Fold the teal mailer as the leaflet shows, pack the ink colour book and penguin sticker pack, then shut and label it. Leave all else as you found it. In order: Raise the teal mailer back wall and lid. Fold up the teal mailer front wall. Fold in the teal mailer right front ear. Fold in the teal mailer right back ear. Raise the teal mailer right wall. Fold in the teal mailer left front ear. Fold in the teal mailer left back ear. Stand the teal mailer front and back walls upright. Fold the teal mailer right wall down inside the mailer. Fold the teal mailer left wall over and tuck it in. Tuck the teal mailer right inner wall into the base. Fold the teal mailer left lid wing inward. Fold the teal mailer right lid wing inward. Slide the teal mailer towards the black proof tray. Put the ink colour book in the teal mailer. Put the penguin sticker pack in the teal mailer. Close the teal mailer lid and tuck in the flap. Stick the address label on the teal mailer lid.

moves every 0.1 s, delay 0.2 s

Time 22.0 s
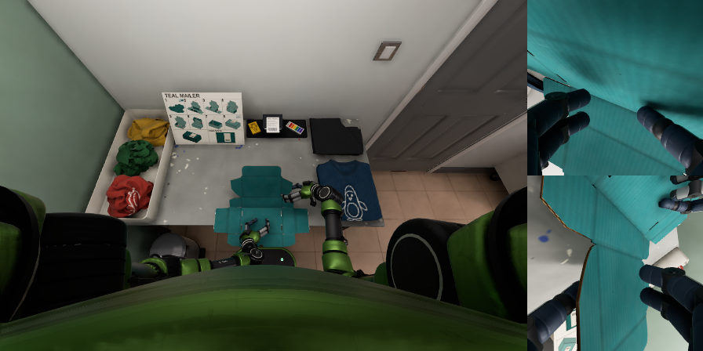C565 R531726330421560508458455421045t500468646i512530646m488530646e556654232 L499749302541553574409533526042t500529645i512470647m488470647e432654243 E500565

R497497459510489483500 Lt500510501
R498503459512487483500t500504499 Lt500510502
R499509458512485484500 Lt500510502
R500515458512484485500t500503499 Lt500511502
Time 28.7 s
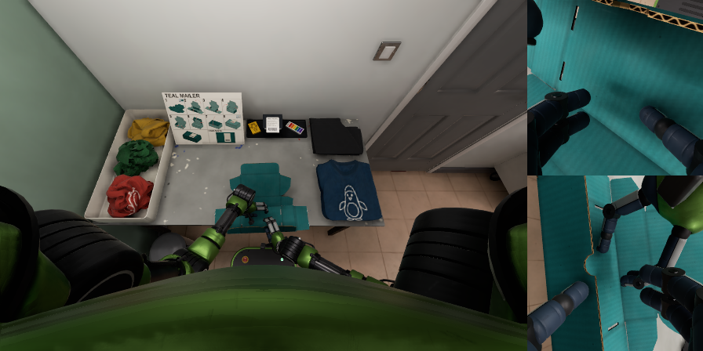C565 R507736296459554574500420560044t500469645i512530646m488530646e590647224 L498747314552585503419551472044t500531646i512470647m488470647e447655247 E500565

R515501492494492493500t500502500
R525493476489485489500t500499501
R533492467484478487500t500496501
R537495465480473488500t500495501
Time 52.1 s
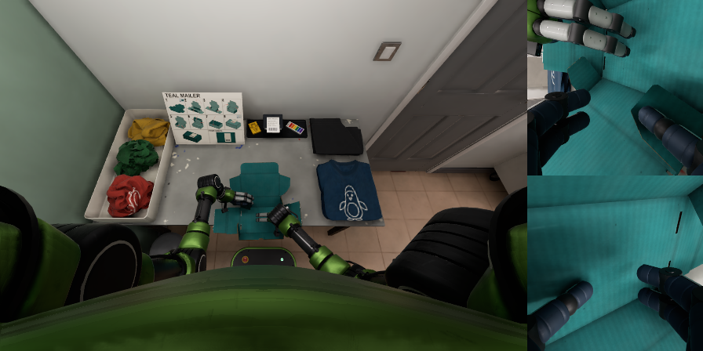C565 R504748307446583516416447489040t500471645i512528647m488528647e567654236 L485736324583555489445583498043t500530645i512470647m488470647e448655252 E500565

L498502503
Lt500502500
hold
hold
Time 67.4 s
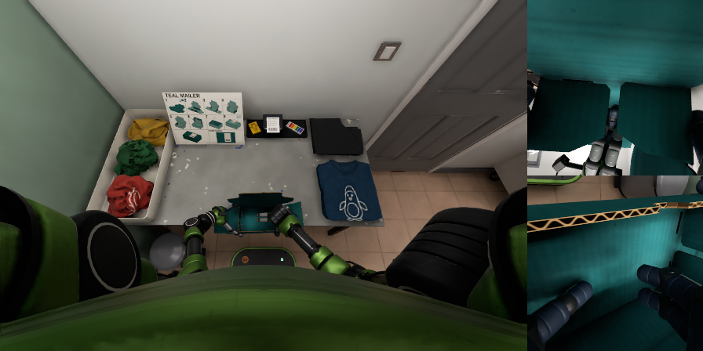C565 R504748306447583516415448489040t500471646i512528647m488528647e567654235 L475748306582557501499500600126t500576645i512422645m488420644e454654234 E500565

hold
hold
Rt500481501
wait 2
Li500498499
Rt500481502
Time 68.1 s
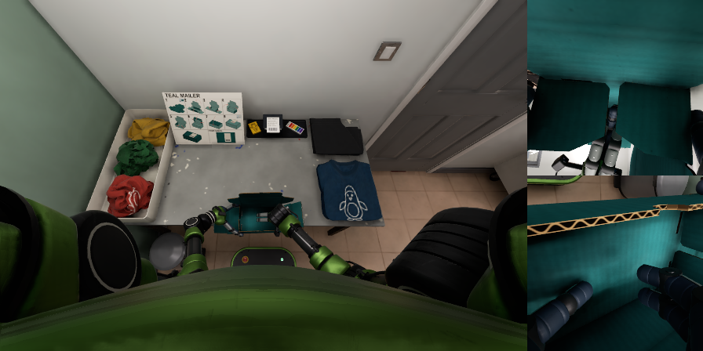C565 R504748307447583516415448489040t500471645i512528647m488528647e567654235 L475748306582557501499500600126t500575645i512422645m488420643e454654234 E500565

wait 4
Rt500481503
hold
hold
R500493499501499498500
R499479501504496495500
R505470502509491490500
R513467504514486486500t500499500
R526467504520481481500t500513498
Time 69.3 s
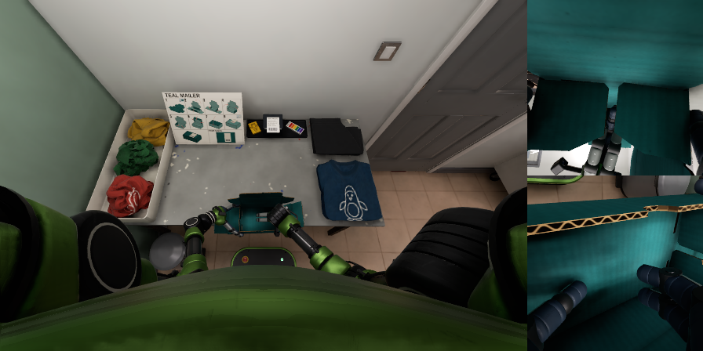C565 R504745306449584517414450487052t500459648i512528647m488528647e568654234 L475748306582557501500500600126t500574646i512420644m488420643e454654233 E500565

R537465506524477477500t500516498
R545464507525474474500t500513498
R547464508525474474500
R541471507521478478500
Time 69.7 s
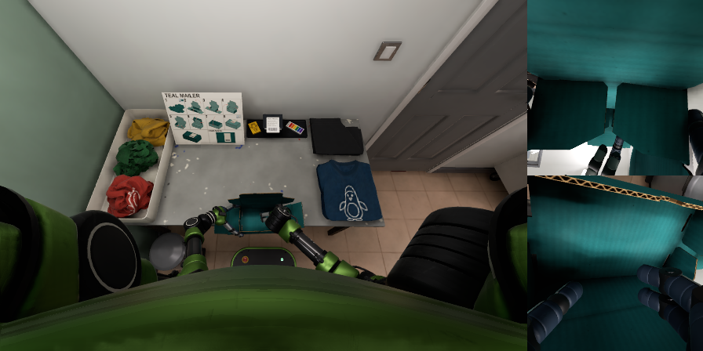C565 R511734308462589525411473462047t500464647i512528647m488528647e575652229 L475748306582557500500500600126t500573646i512420644m488420643e454654233 E500565

R532480505516483483500
R520490505510490490500
R511497507505495495500
R504501515501500500500
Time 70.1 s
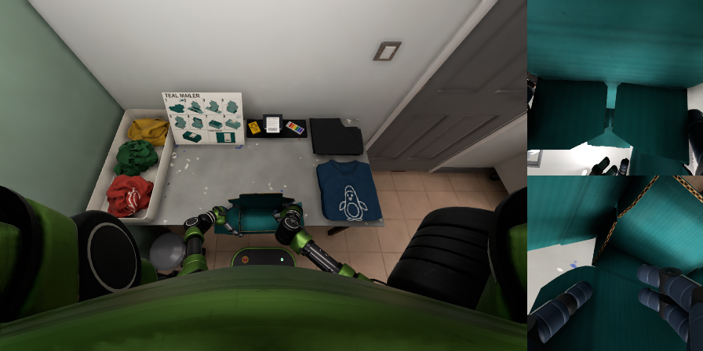C565 R526724311478589539423509437041t500470646i512528647m488528647e583648221 L475748306582557500500500600126t500573646i512420644m488420643e453654233 E500565

R500503521498502502500
R500501519
R502498511499502502500
R505493489
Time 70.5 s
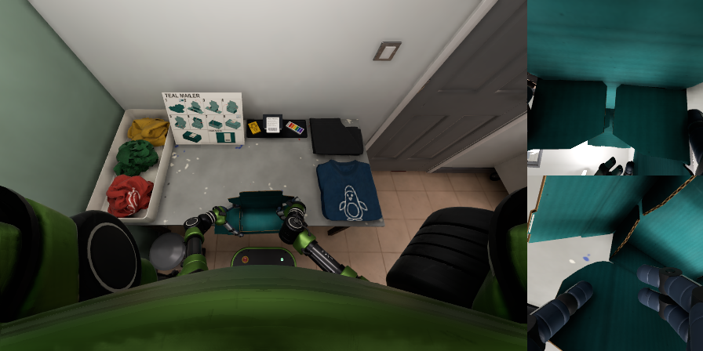C565 R528723314479588542426514434040t500471646i512528647m488528647e581648220 L475748306582557500500500600126t500573646i512420644m488420643e453654233 E500565

R507489472 L500500499
R509490467499501500500
R512494476497503501500
R519500491494506504500
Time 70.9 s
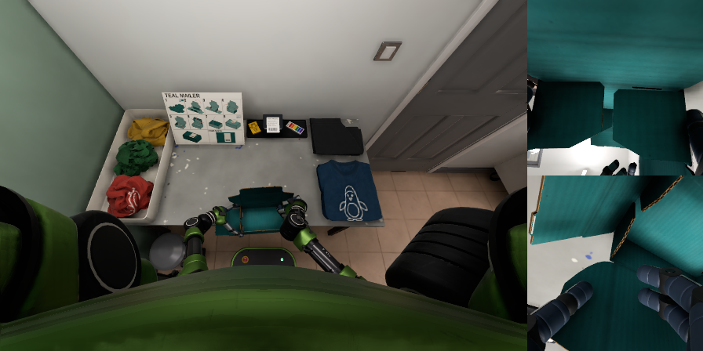C565 R530722314478589541424511435040t500471646i512528647m488528647e582648218 L475748306582557500500500600126t500573646i512420644m488420643e454654233 E500565

R528505500490511506500
R540506502487515509500
R550507500484519511500
R556507497484520512500
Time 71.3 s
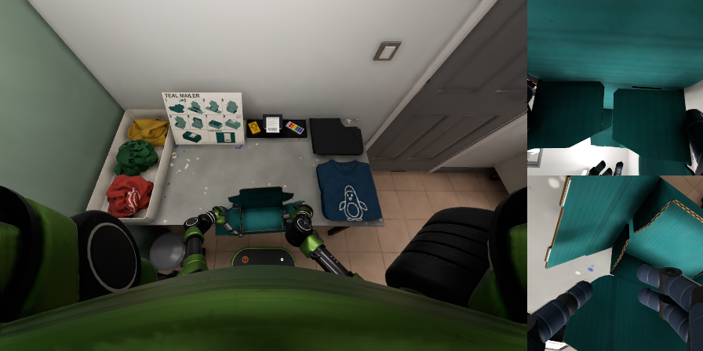C565 R535721309477590537420505440040t500471646i512528647m488528647e583645212 L474748306582557500500500600126t500573646i512420644m488419643e453654233 E500565

R557509496484521513500
R549514495486518511500
R539520495487516509500
R526529495489513508500
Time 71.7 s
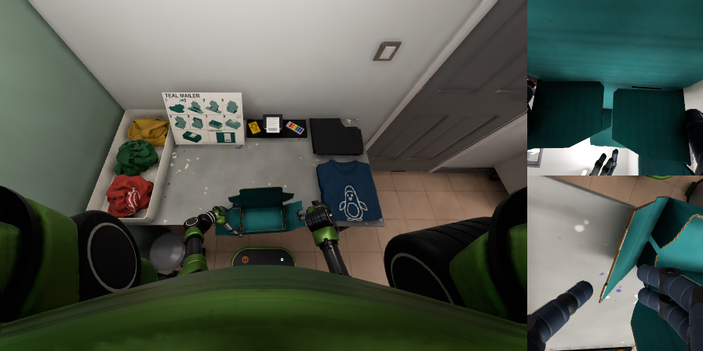C565 R553724308472592525410483460040t500471646i512528647m488528647e563646205 L475748306582557500500500600126t500572646i512420644m488419643e453654234 E500565

R518535494491512508500
R511539492493512509500
R506538490495511509500
R500527491
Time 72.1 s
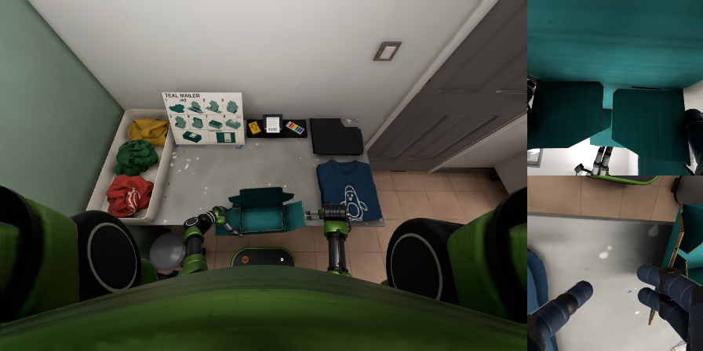C565 R564732306465592518407468479040t500471646i512528647m488528647e552649212 L475748306582557500500500600126t500572646i512420644m488419643e454654233 E500565

R496513494
hold
hold
R499499499
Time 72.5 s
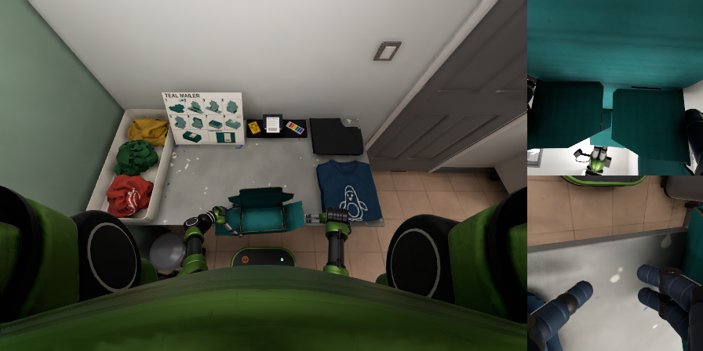C565 R564742304459589518409460490040t500471646i512528647m488528647e550650216 L475748306582557500500500600126t500572647i512420644m488419643e453654233 E500565

hold
hold
R494500506500497500500
R488498511501494499500
R482489509501495499500
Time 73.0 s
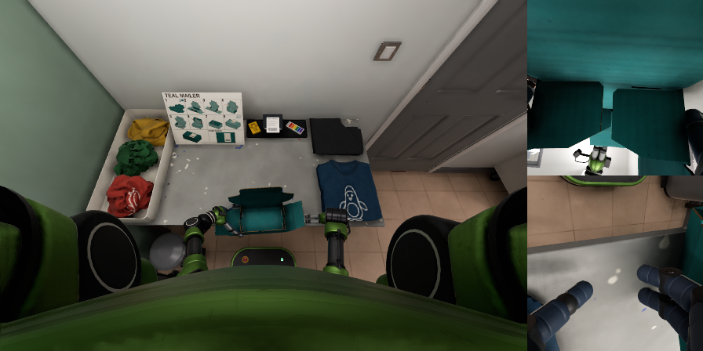C565 R564742303459590518409460490040t500471646i512528647m488528647e550650216 L475748306582557500500500600126t500572647i512420644m488419643e453654233 E500565

R478479500500499499500
R474472493500501499500
R471471491
R468476493501501499500
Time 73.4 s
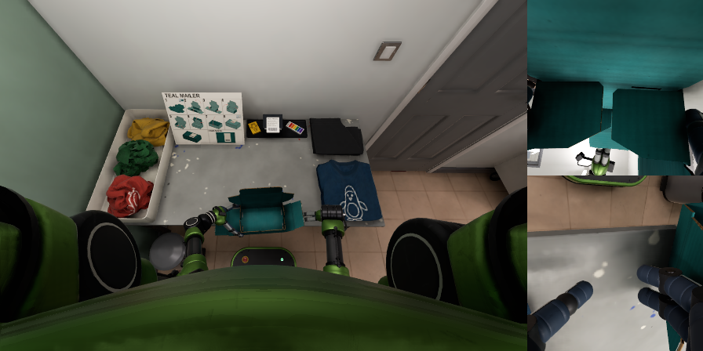C565 R559739306459590516409462485040t500471646i512528647m488528647e553650215 L475748306582557500500500600126t500572647i512420644m488419643e453654233 E500565

R465483496
R463490497
R462495498500500500500
R462499497
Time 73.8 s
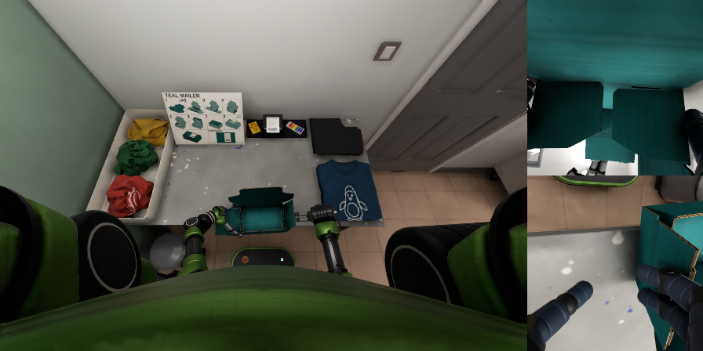C565 R550731304461590517408463487040t500471646i512528647m488528647e562648210 L475748306582557500500500600126t500572647i512420644m488419643e453654234 E500565

R462503498
R463508497i500500499
R465513497499500500500
R469518498500500499500i500504500
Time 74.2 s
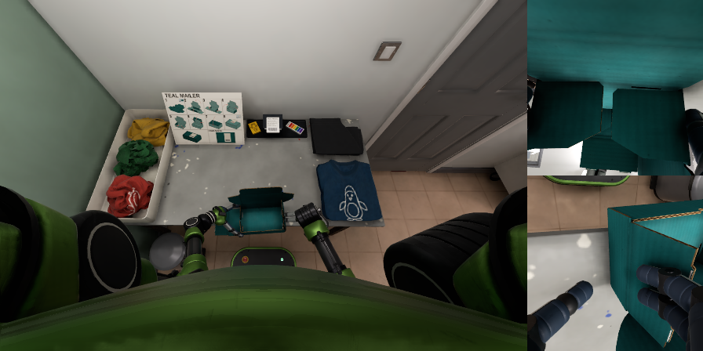C565 R535730303462591518408464487040t500471646i512527647m488528647e571649214 L475748306582557500500500600126t500572647i512420644m488419643e453654233 E500565

R474522499500500498500i500507502
R483525499501501495500i500509502
R491524499502501493500i500508502
R498518499503502492500i500506502
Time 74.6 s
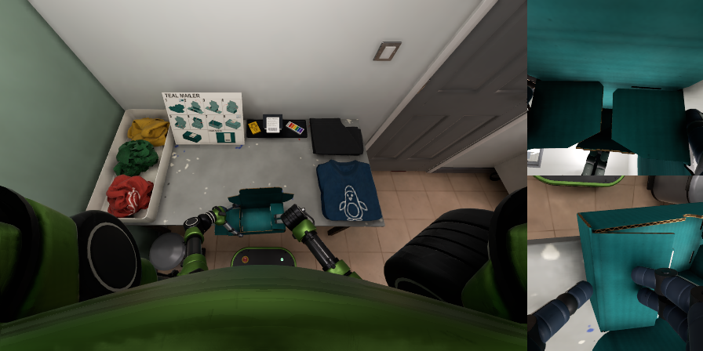C565 R525735302463591518407465487038t500471646i512524645m488527647e574651222 L474748306582557500500500600126t500572647i512420644m488419643e453654234 E500565

R501510500503502493500t500503499i500502501m500499500
R502503500t500507498i500494499m500496499
Rt500505499i500491498
hold
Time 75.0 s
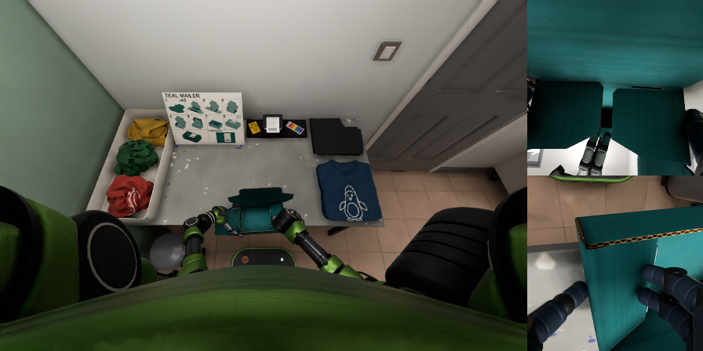C565 R523741302471593521404473488045t500468646i512532647m488527647e574652227 L474748306582557500500500600126t500572647i512420644m488418643e453654234 E500565

hold
hold
Rt500505499m500499500
R501505499503500497500
